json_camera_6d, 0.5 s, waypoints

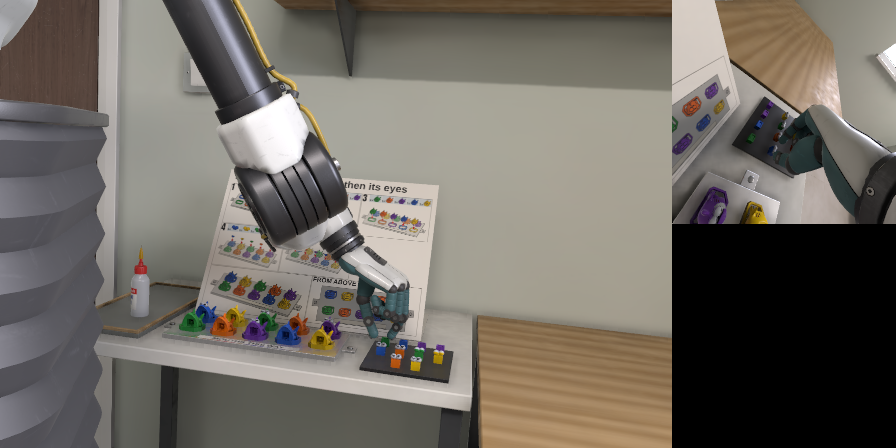R 74 168 969, -2 99 12, 97 5 -23, 4, tips 15 33 124, 15 61 125, 6 43 75, -10 40 66, -21 39 60. Base. Camera 336, 6 -99 -13
{"arm": {"position": [0.074, 0.168, 0.969], "rotation": [0.230, -0.116, 0.966, 0.973, 0.048, -0.226], "gripper": 0.004, "thumb": [0.015, 0.033, 0.124], "index": [0.015, 0.061, 0.125], "middle": [0.006, 0.043, 0.075], "ring": [-0.010, 0.040, 0.066], "little": [-0.021, 0.039, 0.060]}, "base": [0.000, 0.000, 0.000]}

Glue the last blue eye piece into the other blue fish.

{"arm": {"position": [0.072, 0.181, 0.970], "rotation": [0.232, -0.117, 0.966, 0.973, 0.047, -0.227], "gripper": 0.005, "thumb": [0.014, 0.032, 0.124], "index": [0.015, 0.061, 0.125], "middle": [0.006, 0.043, 0.075], "ring": [-0.011, 0.040, 0.066], "little": [-0.021, 0.039, 0.059]}, "base": [0.000, 0.000, 0.000]}
